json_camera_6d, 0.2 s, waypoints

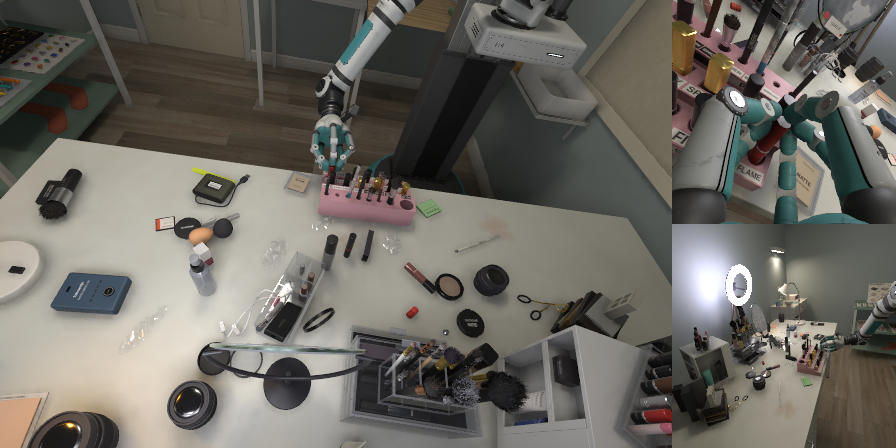R -10 -158 829, 3 93 -36, -98 10 19, 17, tips 0 -17 143, 13 -4 141, 9 11 142, -6 16 143, -17 -10 144. Base. Camera 661, 14 -59 -80
{"arm": {"position": [-0.010, -0.158, 0.829], "rotation": [-0.211, -0.344, -0.915, -0.977, 0.102, 0.186], "gripper": 0.017, "thumb": [0.000, -0.017, 0.143], "index": [0.013, -0.004, 0.141], "middle": [0.009, 0.011, 0.142], "ring": [-0.006, 0.016, 0.143], "little": [-0.017, -0.010, 0.144]}, "base": [0.000, 0.000, 0.000]}

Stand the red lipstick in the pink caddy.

{"arm": {"position": [-0.012, -0.161, 0.837], "rotation": [-0.213, -0.276, -0.937, -0.977, 0.079, 0.199], "gripper": 0.013, "thumb": [0.000, -0.017, 0.143], "index": [0.013, -0.004, 0.141], "middle": [0.008, 0.011, 0.141], "ring": [-0.007, 0.010, 0.141], "little": [-0.013, -0.004, 0.141]}, "base": [0.000, 0.000, 0.000]}
